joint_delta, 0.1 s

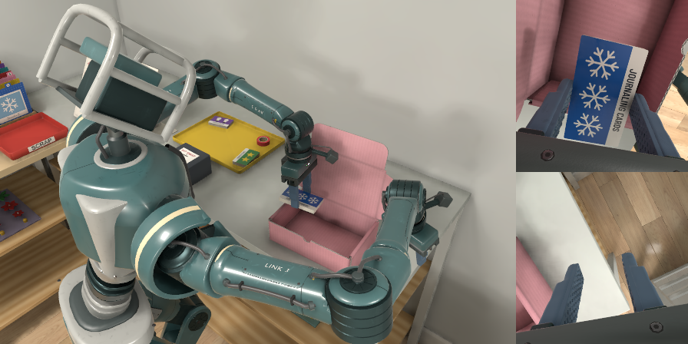R joints 120 65 -122 101 -90 67 35, 514 -362 141, 33 -1 -94, 1 -100 1, 40. L joints 104 8 -102 86 -75 76 10, 447 -51 125, 2 -10 -100, -91 -41 2, 57. Torso joints 329. Base. Camera -138 -747 882, 44 67 -60, 83 -56 -2

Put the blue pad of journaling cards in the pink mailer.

L477406510372497509425497 B500500500
